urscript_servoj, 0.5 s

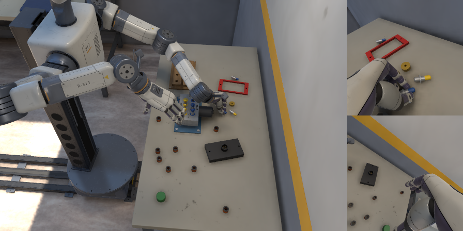R joints -8 122 26 116 102 -60 42, 487 -320 372, 0 0 -100, 100 0 0, 96, tips 15 -12 123, 21 106 124, 4 106 125, -13 107 122, -28 104 102. L joints 69 1 -86 54 29 -88 136, 705 40 15, 35 -13 -93, -33 -94 0, 0, tips 16 -35 124, 16 -56 125, 7 -43 73, -10 -40 65, -22 -39 59. Torso joints 723. Base. Camera 628 -946 1144, -11 63 -77, 99 17 0
servoj([-0.1369, 2.1327, 0.4572, 2.0238, 1.7792, -1.0514, 0.7334]) # right
rq_move(0) # right
set_thumb([0.015, -0.012, 0.123]) # right
set_index([0.021, 0.106, 0.124]) # right
set_middle([0.004, 0.106, 0.125]) # right
set_ring([-0.013, 0.107, 0.122]) # right
set_little([-0.028, 0.104, 0.102]) # right
servoj([1.2009, 0.0204, -1.5050, 0.9386, 0.5121, -1.5348, 2.3781]) # left
rq_move(255) # left
set_thumb([0.016, -0.035, 0.124]) # left
set_index([0.016, -0.056, 0.125]) # left
set_middle([0.007, -0.043, 0.073]) # left
set_ring([-0.010, -0.040, 0.065]) # left
set_little([-0.022, -0.039, 0.059]) # left
set_torso([0.723])
set_base([0.000, 0.000, 0.0000])

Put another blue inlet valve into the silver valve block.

servoj([1.2062, 0.0498, -1.5028, 0.9898, 0.5077, -1.5505, 2.3801]) # left
rq_move(253) # left
set_thumb([0.015, -0.041, 0.123]) # left
set_index([0.016, -0.051, 0.124]) # left
set_middle([0.007, -0.044, 0.067]) # left
set_ring([-0.010, -0.040, 0.059]) # left
set_little([-0.020, -0.040, 0.055]) # left
set_base([0.000, 0.000, 0.0002])
